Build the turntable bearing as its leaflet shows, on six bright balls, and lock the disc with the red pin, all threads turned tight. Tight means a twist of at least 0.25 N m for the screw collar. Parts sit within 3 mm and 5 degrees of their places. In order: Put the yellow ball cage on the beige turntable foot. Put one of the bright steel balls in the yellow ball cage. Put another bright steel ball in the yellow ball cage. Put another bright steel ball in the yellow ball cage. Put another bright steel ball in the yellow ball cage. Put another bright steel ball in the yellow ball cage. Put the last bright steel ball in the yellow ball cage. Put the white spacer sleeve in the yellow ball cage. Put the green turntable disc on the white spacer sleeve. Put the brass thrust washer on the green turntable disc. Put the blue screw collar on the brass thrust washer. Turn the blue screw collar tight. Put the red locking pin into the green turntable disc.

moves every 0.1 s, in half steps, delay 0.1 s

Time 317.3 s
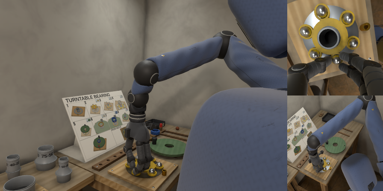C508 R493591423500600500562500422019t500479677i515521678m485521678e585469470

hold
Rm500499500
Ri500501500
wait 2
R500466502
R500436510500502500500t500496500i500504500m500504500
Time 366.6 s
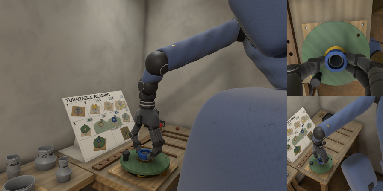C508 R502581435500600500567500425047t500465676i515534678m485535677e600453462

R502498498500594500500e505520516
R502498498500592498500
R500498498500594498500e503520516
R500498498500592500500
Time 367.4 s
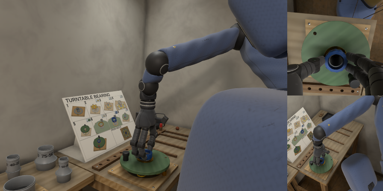C508 R502581435500600500434500425047t500465676i515534678m485535677e601462469

R500498496502594500500
R500500496502594498500
R500500496500588500500e503520512
R500498496500556500500
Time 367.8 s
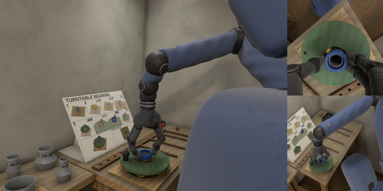C508 R502581435500600500401500487047t500465676i515534678m485535677e601465471

R500498498500520500500
hold
hold
Rt500515496i500488497m500488497
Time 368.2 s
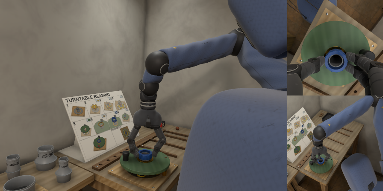C508 R502581435500600500400500504051t500463676i515536678m485537678e601466471

Rt500501500i500499500m500499500
Rt500499500i500501500m500501500
Rt500497500i500502500m500502500
Rt500497500i500503500m500503500
Rt500497500
Ri500502500m500502500
R498498496m500499500
R498496496500492500500t500498500m500500501
R498490498500476500500i500501500
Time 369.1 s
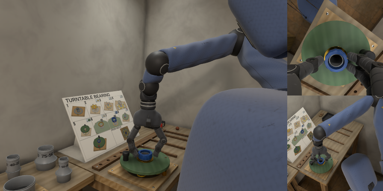C508 R502581435500600500400500501057t500460676i515539678m485539678e601465471

R498488498500454500500m500501500
R500494498500428500500e502484490
R500498498500410500500
R498498500500406500500e501484488
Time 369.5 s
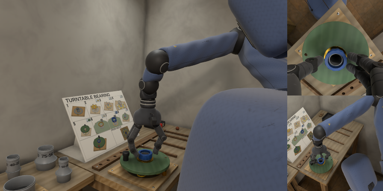C508 R502580435500600500408500460058t500459676i515540678m485540678e602462469

R498498500500406500500
R498496498500404500500
R498498498500404500500e499482488
R496500498500404500500
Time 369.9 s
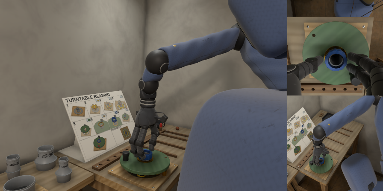C508 R502580435500600500459500409059t500459676i515540678m485540678e602458466

R496498498500406500500e499484488
R498498498500406500500
R498498498500404502500e501482486
R498496496500404502500
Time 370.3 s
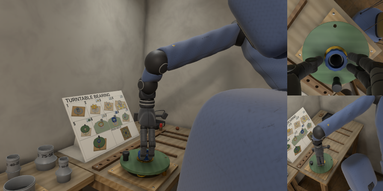C508 R502580435501600500530500405059t500459676i515540678m485540678e601454463

R498496496500404500500
R498498496500406500500e497484486
R498498498500406502500
R498498496500406502500e499482484
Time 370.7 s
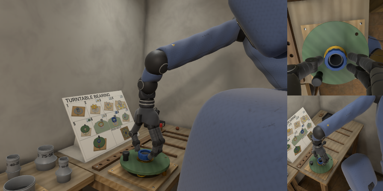C508 R502580435500600500586500449059t500459676i515540678m485540678e600450459

R498498496500404500500
R498498496500404500500
R500498496500404500500e499484484
R500498496500404500500
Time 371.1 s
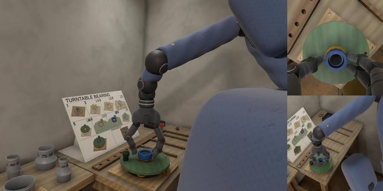C508 R501580435500600500598500520059t500459676i515540678m485540678e599445455

R500496496500406502500e499480482
R500498496500404502500
R500498496500404500500
R500498498500406500500e495484480
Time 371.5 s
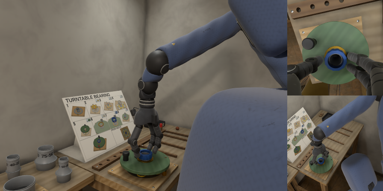C508 R502580434500600500559500581059t500459676i515540678m485540678e598441451

R500498498500404500500
R500496496500404500500
R500498498500410500500e497484480
R500504498500428500500
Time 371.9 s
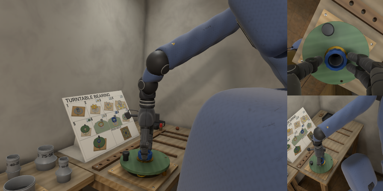C508 R502580434500600500490500599059t500459676i515540678m485540678e597436446

R500506498500452500500t500504500i500496500m500496500
R498504498500476500500i500495500m500495500
Rt500504500
Rt500504500i500495500m500495500
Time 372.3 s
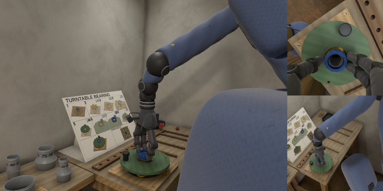C508 R502581434500600500460500592052t500462676i515536678m485537678e597436445

Rt500499500i500495500m500501500
Rt500504499i500497499m500497499
Rt500515496i500489497m500488497
Rt500525492i500482495m500480495
R500498496500506500500t500527491i500480494m500479494
R498498498500542500500t500527491i500479494m500479494
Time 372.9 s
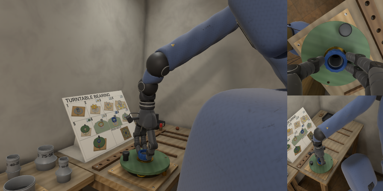C508 R502581434500600500462500592047t500465676i515534678m485535677e597436445

R498498498500578500500e505516520
R498496498500594500500t500526492
R498498498500596500500m500479495
R498498498500596500500e505522524
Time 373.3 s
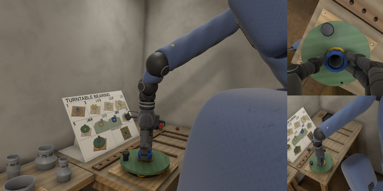C508 R502582434500600500527500596047t500465676i515534678m485535677e598440450

R498496498500596500500
R498498498500596500500e503522522
R498498500500598500500
R498498498500598498500
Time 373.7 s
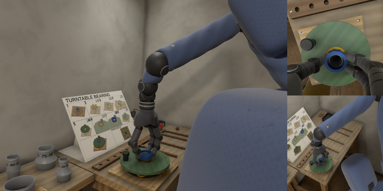C508 R501582435500600500585500553047t500465676i515534678m485535678e599444454

R498498498500596498500e503522520
R498498500502596500500
R500498498502598500500e505520520
R500498500500596500500
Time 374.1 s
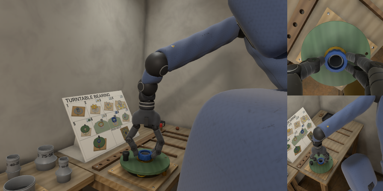C508 R502582435500600500598500482047t500465676i515534678m485535678e600449458

R500498500500596498500e503520518
R500498498500596498500
R500498498502598500500
R500498498502596500500e503520516
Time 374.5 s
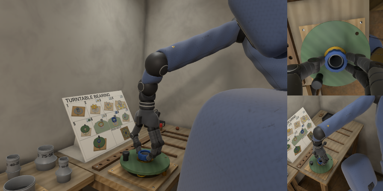C508 R502582435500600500552500415047t500465676i515534678m485535678e601454463

R500498498500596498500
R500498498500596498500e503520516
R500498498500594500500
R500498498500592500500e503518514
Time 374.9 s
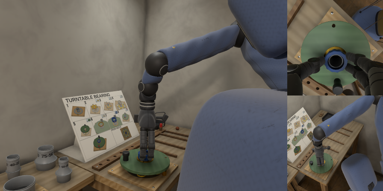C508 R502582435500600500490500400047t500465676i515534678m485535678e601458466

R500498498500592498500
R500498496500592498500
R500498498500564500500
R500498498500526500500
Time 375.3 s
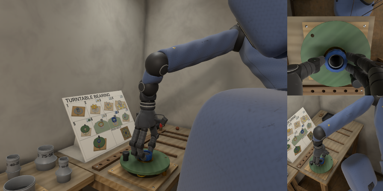C508 R502582435500600500434499424047t500466676i515534678m485535678e602462469

hold
R498496498
Rt500523493i500480495m500480495e498494496
Rt500511497i500491498m500491498
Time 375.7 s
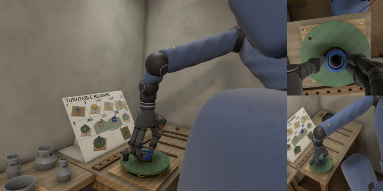C508 R502582435500600500433500426047t500465676i515534678m485535678e601461469

Rt500499500i500501500m500501500
Rt500498500i500502500m500502500
Rt500497500i500503500m500503500
Rt500497500i500503500m500503500
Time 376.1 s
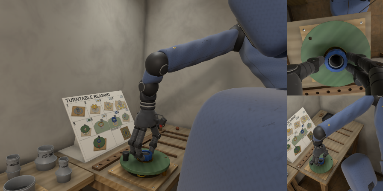C508 R502582435500600500433500426053t500462676i515537678m485538678e601461468

Rm500503500
Ri500502500m500501500
Rt500498500
R500496498500488500500
R500490498500470500500i500501500
R498490498500444500500
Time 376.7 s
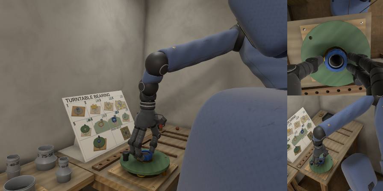C508 R502581435500600500438500421057t500460676i515539678m485540678e602460468

R496494498500422500500e499484486
R498498498500410500500
R498498496502406500500
R498498498500406500500e497482488
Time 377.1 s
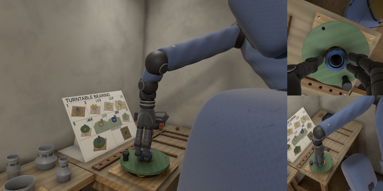C508 R502580435500600500494500400058t500459676i515540678m485540678e601456465

R498498498500408500500
R498496496500406502500e501482486
R498498496500406502500
R498498498500406500500e499484486
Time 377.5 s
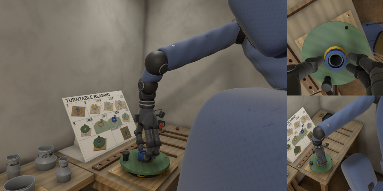C508 R502580435500600500562500421058t500459676i515540678m485540678e601452461

R498498498500408500500
R498496496500406500500e499482484
R498498496500406500500
R498498496500406500500e497482484
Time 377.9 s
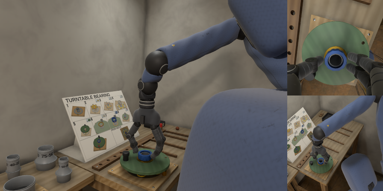C508 R502580435500600500598500482058t500459676i515540678m485540678e600448457

R498498496500408500500
R500498496500408502500e499482484
R500498496500406502500
R500496496500406500500
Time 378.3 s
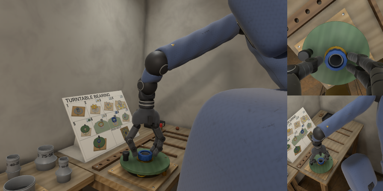C508 R502581435500600500586500551058t500459676i515540678m485540678e599443453

R498498496500406500500e497484482
R498498498500406500500
R502498498500406500500e499484482
R500496496498408500500
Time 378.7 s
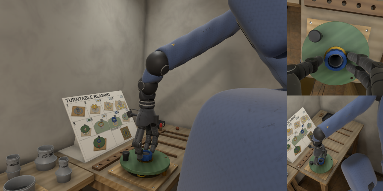C508 R502581435500600500530500595058t500459676i515540678m485540678e598439449

R500498498500410500500e497484482
R500502498500422500500
R500506498500446500500t500501501i500498500m500499500
R500504498500468500500t500504501i500495500m500495500
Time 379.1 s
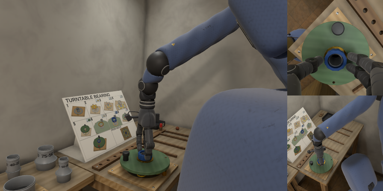C508 R502581434500600500465500594058t500459676i515540678m485540678e597436445

hold
Rt500505500i500495500m500495500
Rt500501500i500495500m500501500
Rt500508498i500495499m500495499
Rt500518495i500487497m500486497
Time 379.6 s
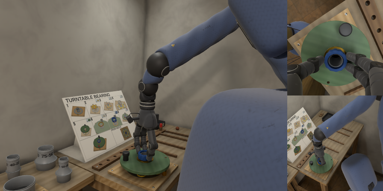C508 R502582434500600500460500592048t500464676i515534678m485535678e597436445

Rt500528490i500480494m500478494
R498498498t500528490i500479494m500478494
R498498498500528500500t500528491i500478494m500478494e500506508
R498498498500568500500
R496498498500590500500e505520524
R496498498500596500500
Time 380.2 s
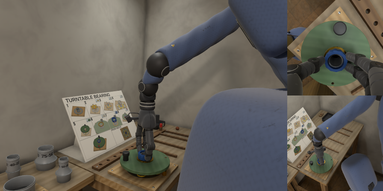C508 R502582434500600500502500600047t500465676i515534678m485535678e597438448

R498498498500596500500e505522524
R498498500500596500500
R498498500500594500500
R498498500500594500500e503522520
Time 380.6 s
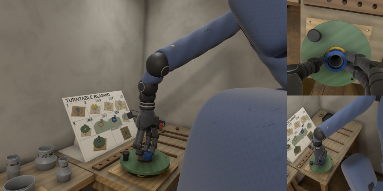C508 R502582434500600500562500579047t500465676i515534678m485535678e599443453

R498498500500594498500
R498498500500594498500
R498498500502596500500e505522520
R498498500502596500500
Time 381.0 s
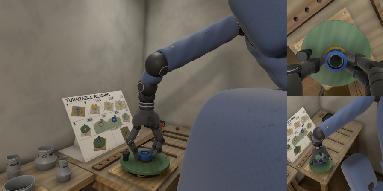C508 R501582435500600500600500509047t500465676i515534678m485535678e599448457

R498498500500596500500e503520518
R500500500500596500500
R500500500502596498500
R500498500500596498500e501522518
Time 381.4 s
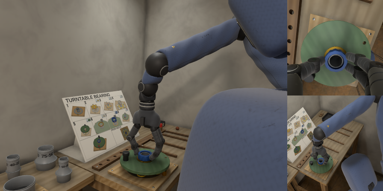C508 R502582435500600500580500439047t500465676i515534678m485535678e600452461

R500500500500594500500
R502500500500594500500e505520516
R502500498500594498500
R502500498502596498500
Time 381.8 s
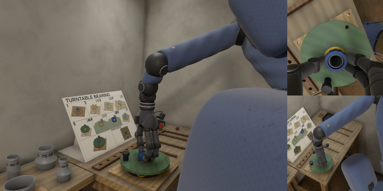C508 R502582435500600500519500402047t500465676i515534678m485535678e601456465

R502500498502596498500e503522516
R502500498500596500500
R500500498500594500500e503520514
R500500498500594498500
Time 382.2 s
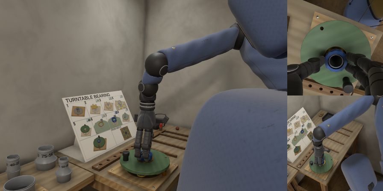C508 R502582435500600500449500414047t500465676i515534678m485535678e601461468

R500500496500574498500
R500500498500536500500
hold
hold
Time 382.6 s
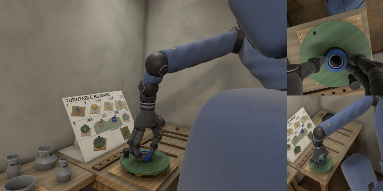C508 R502582435500600500423499436047t500465676i515534678m485535678e601463470

R500500498500524498500e498500500
R500500496500550498500
R500500496502558500500
R500500498502554500500
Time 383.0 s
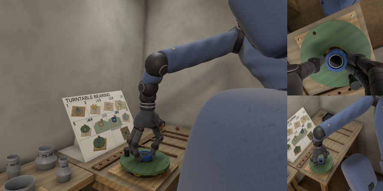C508 R502582435500600500408500461047t500465676i515534678m485535678e601464470

R500500498500536500500
hold
hold
R498498498500506498500
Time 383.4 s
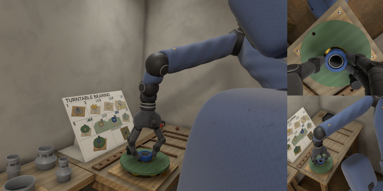C508 R502582435500600500403499475047t500465676i515534678m485535678e601465471

R500498498500510498500
R500500498502510500500
hold
hold
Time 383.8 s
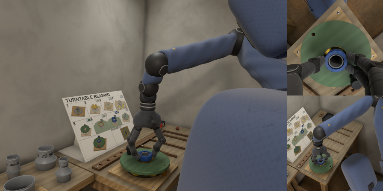C508 R502582435500600500402500478047t500465676i515534678m485535678e601465471

Rt500520494i500483496m500483496
Rt500507499i500494499m500494499
Rt500499500i500501500m500501500
Rt500498500i500502500m500502500
Rt500497500i500503500m500503500
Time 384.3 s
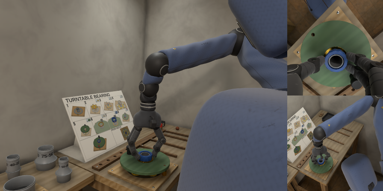C508 R502582435500600500402500479051t500464676i515536678m485538678e601465471

Rt500496500i500504500m500503500
Rt500495500i500504500m500504500
Rm500502500
R498492498
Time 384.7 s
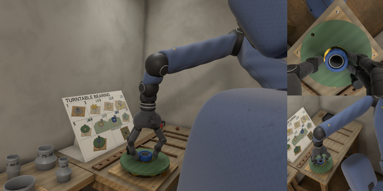C508 R503583435500600500402500480059t500459676i515540678m485541678e601466471

R500470506e514482489
R503448520t500504500i500496500m500496500e527472485
R513454553500496500500t500512500i500488500m500488500e544482492
R520472589500492500500i500488500e549476488
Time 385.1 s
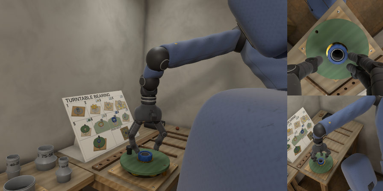C508 R504575441500600501402500479052t500462677i515537678m485537678e607461469

R523488609498492500500t500512500i500488500m500488500e545472482
R523494613500492500500t500503499i500497499m500498499e538488492
R523498611502492500500t500511497i500491498m500491498e532506504
R525498613502492500500t500501500i500499500m500499500e526510507
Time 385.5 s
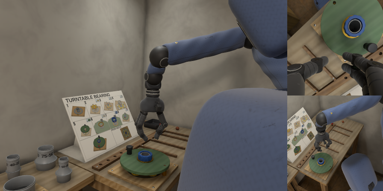C508 R509573466500600499404500473031t500473676i515527677m485527677e616458467

R525500615502492500500t500510498i500492499m500492499e520510507
R525498613502492500500t500498502i500501501m500500501e512510507
R525498615504492500500t500504499i500496499m500496499e506510508
R523498613504492500500t500495502i500503501m500502501e500512508
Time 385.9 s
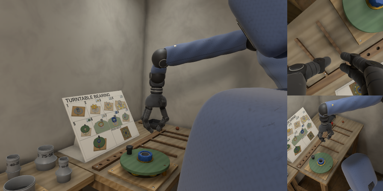C508 R515573492500600499406499467023t500477676i515523677m485523677e620460468

R523498613502492500500i500502501e492512508
R523500613502492500500e486512509
R523500613504492500500
R523498611504492500500
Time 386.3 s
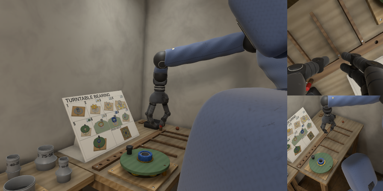C508 R521573519500600499408499461028t500474677i515524678m485524678e618462470

R523498611504492498500
R523498613504492498500
R521498609502492500500
R521502601502494500500
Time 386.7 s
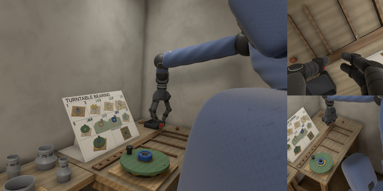C508 R527573547500600498411499455028t500474677i515524678m485524678e610466473

R515510571504496500500
R508518542
R503514516504498498500
hold
